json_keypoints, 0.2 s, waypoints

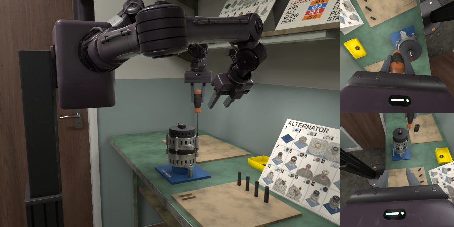R 427 -276 366, 1 71 -71, 100 -1 0, 50. L 511 15 342, 1 1 -100, -90 44 0, 31. Base. Camera -93 -1051 494, 40 90 -17, 91 -41 0
{"right": {"points": [426.0, -360.7, 450.9, 391.9, -275.5, 366.0, 461.7, -276.1, 366.1]}, "left": {"points": [510.5, 14.3, 461.9, 488.3, 26.4, 341.8, 534.3, 3.5, 342.0]}, "base": [0.0, 0.0, 0.000]}

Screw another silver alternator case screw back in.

{"right": {"points": [426.3, -360.8, 450.5, 392.1, -275.7, 365.6, 461.9, -276.2, 365.7]}, "left": {"points": [509.9, 14.7, 458.3, 498.0, 32.3, 338.2, 523.7, -2.4, 338.3]}, "base": [-0.1, -0.2, 0.000]}
